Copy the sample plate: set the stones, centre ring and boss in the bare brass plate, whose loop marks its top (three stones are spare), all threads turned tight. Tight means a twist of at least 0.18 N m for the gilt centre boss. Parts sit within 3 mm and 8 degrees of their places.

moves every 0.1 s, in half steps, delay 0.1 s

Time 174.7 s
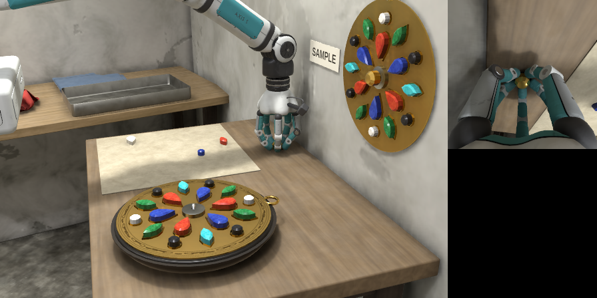C522 R531614532500600500407500537025t500480647i519494647m512517647r488517647l480494647e453502488

R498498498t500507496i490503494m494491494r507491494l510503494
R498488498t500509494i487504492m492488491r510487492l514504492
R496472494t500508496i489503494m494491494r507490494l511504494
R489460476t500507496
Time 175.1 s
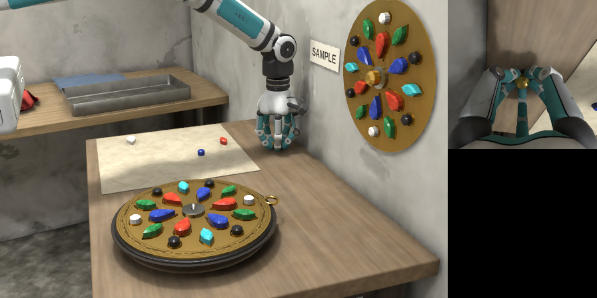C522 R531614532500600500407500537023t500481647i518495647m511515647r488516647l481494646e453501488

R477456451
R462456425t500508496i488503494m493490494r508490494l512505494
R450462403t500510495i487504493m492489493r508489493l513505493
R446468391500498502500i485504492m491488492r509488492l514506492
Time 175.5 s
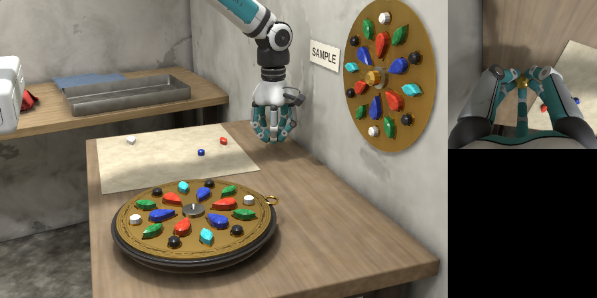C522 R526605522501600500407501537023t500481646i518494647m511515646r488516647l482494646e450485483

R444472389
R444476389t500510495
R444478389
R445482389
